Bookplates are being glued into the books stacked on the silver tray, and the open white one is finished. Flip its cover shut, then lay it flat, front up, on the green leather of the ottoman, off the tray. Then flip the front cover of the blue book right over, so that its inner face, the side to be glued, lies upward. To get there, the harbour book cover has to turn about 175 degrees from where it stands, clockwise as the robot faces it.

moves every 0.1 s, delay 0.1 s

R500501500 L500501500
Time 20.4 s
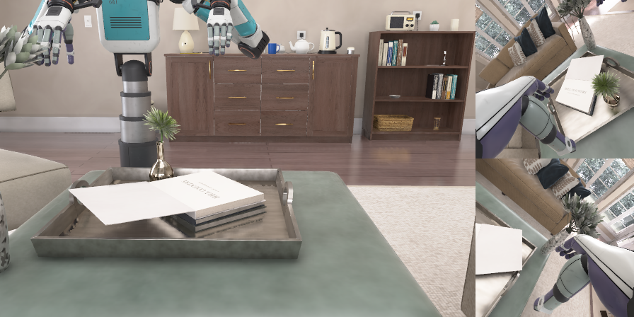C515 R388513528500600500500500400093t515490622i521603619m504605623r487605619l472602598e335507604 L481508593500600500501500600093t515510622i521397619m504395623r487394619l472398598e513504681

R489501505e485494498 L500501500
R473501513e467495504
R462501518e463500510
R461501519
R462501518
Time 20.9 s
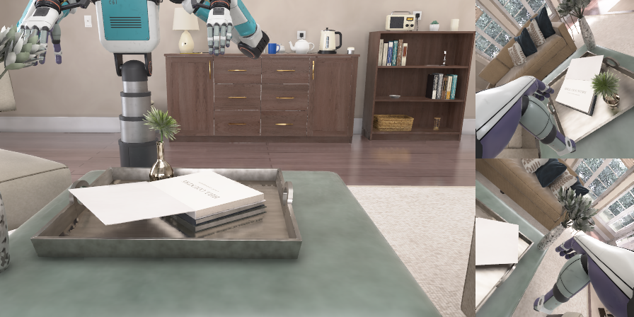C515 R377513533500600500499500400093t515490622i521603619m504605623r487605619l472602598e324507607 L481508593500600500501500600093t515510622i521397619m504395623r487394619l472398598e513504681

R461501518
R471501513
R488501505
hold
hold
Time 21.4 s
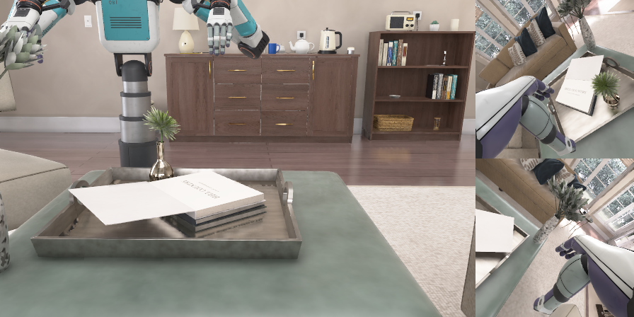C515 R361513540500600500500500400093t515490622i521603619m504605623r487605619l472602598e310509615 L481508593500600500500500600093t515510622i521397619m504395623r487394619l472398598e514504681

hold
hold
hold
R500502501
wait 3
R500502500 L500503500
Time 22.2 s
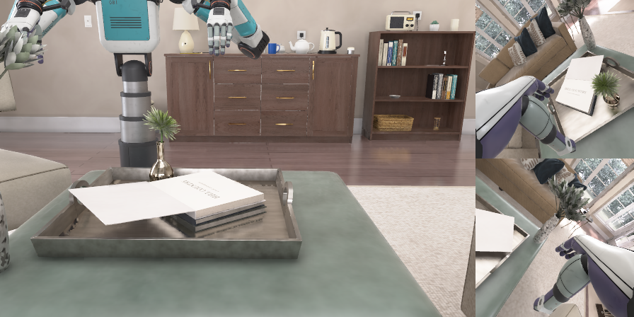C515 R361513541500600500500500400093t515490622i521603619m504605623r487605619l472602598e311510615 L481508593500600500501500600093t515510622i521397619m504395623r487394619l472398598e514504681

R500506500e502502496 L500506500e503500495
R500511500e503508495 L501510500e503505494
R500514500e503513495 L501515499501500500500e503509494
R500517500e504516494 L500521499e503512493
R500521500e503520494 L500526499502500500500e504515494
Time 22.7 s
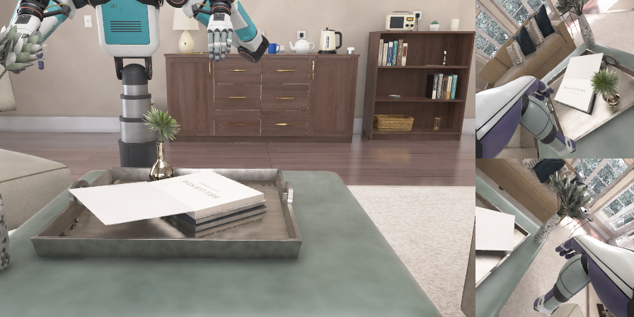C515 R361518541500600500499500400093t515490622i521603619m504605623r487605619l472602598e311514615 L481513593500600501501499600093t515510622i521397619m504395623r487394619l472398598e513507681

R500525500e503522494 L500530498503500500500e503517494
R500527499e503523496 L500534498503500500500e502518495
R500526500500500500500e503522495 L500533498e502517496
R500522500e502521493 L500528499502500500500e503516495
R501520501e502520492 L501526500502500500500e503516494
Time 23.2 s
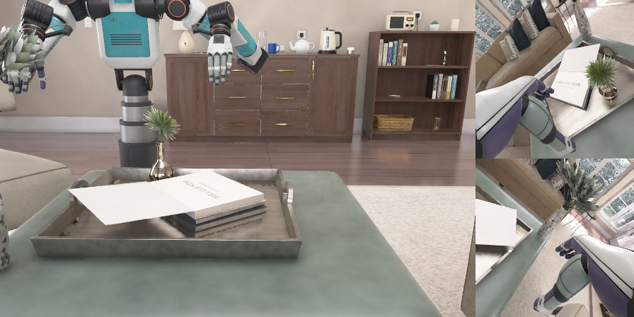C515 R361532540500600501500501400093t515490622i521603619m504605623r487605619l472602598e312528615 L481531591500600506501494600093t515510622i521397619m504395623r487394619l472398598e513519680

R500520502e502520492 L500526500502500500500e503516494
R499522500501500500500e502521493 L499528498503500500500e503516492
R498521499e502519492 L499527498e504515491
R499521500e501520492 L499528498502500500500e504515493
R499522501e501521493 L499529499503500500500e503516493
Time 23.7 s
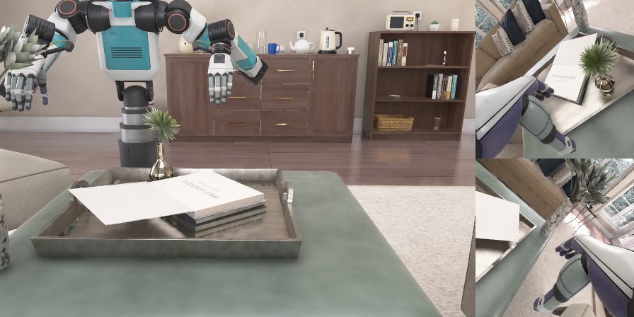C515 R361543540500600501500501400093t515490622i521603619m504605623r487605619l472602598e313542613 L481545591500599511500489599093t515510622i521397619m504395623r487394619l472398598e513529679

R500521501e502521493 L500528499503500500500e503516493
R502521499e503520491 L501527500502500500500e503516495
R502522499e503521491 L501529500503500500500e502517495
R500521500e502520491 L500528499503500500500e503516493
R499521500e502520492 L500529499503500500500e503516494
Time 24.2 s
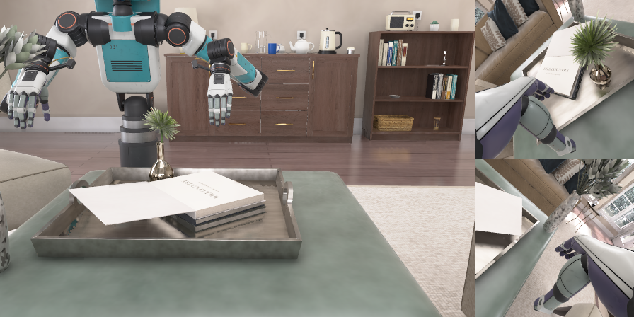C515 R362554540500600501500501400093t515490622i521603619m504605623r487605619l472602598e313555612 L481559591500599516501484599093t515510622i521397619m504395623r487394619l472398598e513540678

R499520500e502520492 L500528500503500500500e503516494
R500519501e502520490 L500527500503500500500e503515494
R500521500e502520490 L500528499503500500500e503516494
R500522500e502521491 L500529499503500500500e503516494
R500521500e503521491 L500529500503500500500e503516494
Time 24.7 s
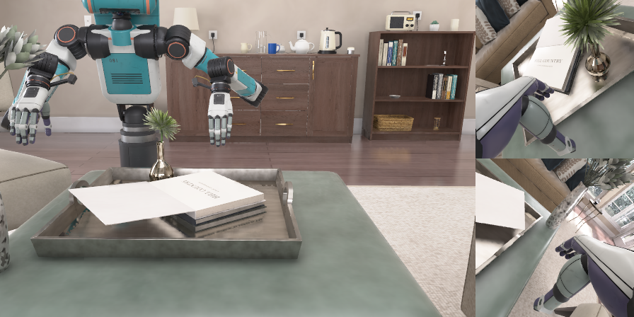C515 R361566540500600501500501400093t515490622i521603619m504605623r487605619l472602598e313569610 L481576591500598522501478598093t515510622i521397619m504395623r487394619l472398598e513550676

R500520500e503521490 L500528500503500500500e503516494
R500521500e503521490 L500529500503500500500e502516494
R500521500e503521491 L500529500503500500500e502516494
R500520501e503520490 L500529501503500500500e502515494
R500520501e503521490 L500528501503500500500e503515493
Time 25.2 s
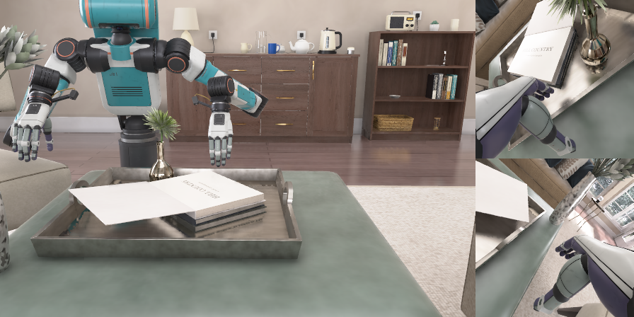C515 R361577540500600501500501400093t515490622i521603619m504605623r487605619l472602598e314582608 L481591591500596528501472596093t515510622i521397619m504395623r487394619l472398598e513561674

R500521500e504522490 L500529500504500500500e503516493
R501519500e505521489 L500528500504500500500e502516493
R500516500e505519488 L500524501503500500500e502515494
R500512500499500500500e505517485 L500519501502500500500e503514495
R500509500e505512488 L500518503e502509496
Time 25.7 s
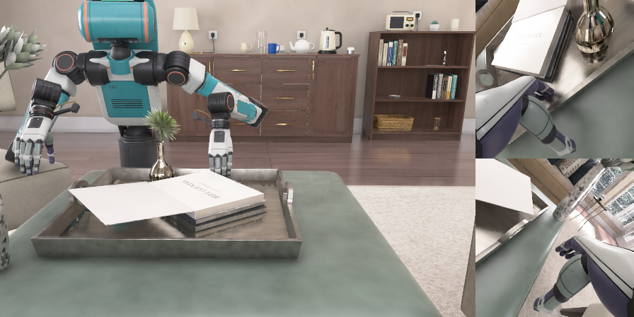C515 R361586541500600501500501400093t515490622i521603619m504605623r487605619l472602598e316595605 L481604591500595532501468595093t515510622i521397619m504398623r487394619l472398598e514570672

Re505505491 L500518504505500501500m500495500e502503496
hold
hold
Lm499492501
Lm499491501
